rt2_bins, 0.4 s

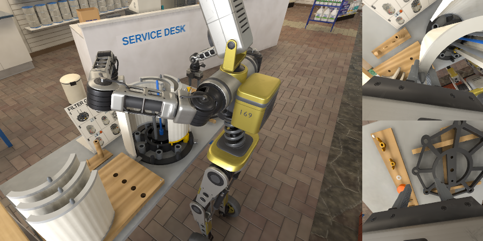R 486 -437 122, 0 0 -100, -100 0 0, 60. L 492 228 343, 0 0 -100, -69 -72 0, 19. Base. Camera -227 696 887, 46 -62 -63, -81 -59 0

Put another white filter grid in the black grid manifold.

0 128 128 128 128 128 128 116 142 85 128 128 127 78 255 128 128 128
